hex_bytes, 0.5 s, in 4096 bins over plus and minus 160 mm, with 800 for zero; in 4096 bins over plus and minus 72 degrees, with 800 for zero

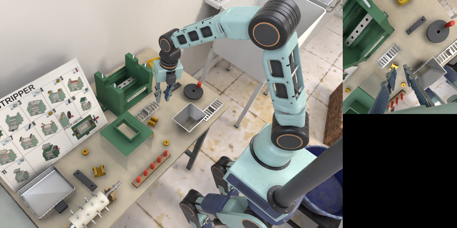R 78 849 717, 0 100 -1, 94 0 34, 26. Base. Camera 1749, 11 80 60, 99 -13 0

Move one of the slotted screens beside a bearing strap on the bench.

94C64985A7FD8045C8CF0800800800
